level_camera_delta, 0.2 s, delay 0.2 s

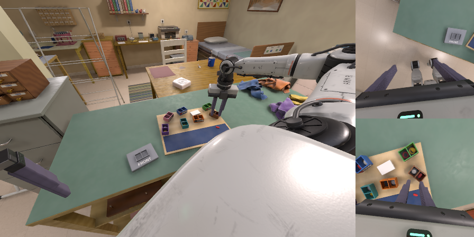R 215 435 507, 0 100 0, 99 0 -13, 31. L -280 271 24, 0 100 0, 66 0 75, 128. Base. Head -48 43. Camera 496, 0 68 73, 100 0 0

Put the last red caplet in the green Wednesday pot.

R505499440500517501500 L500500500 E500500
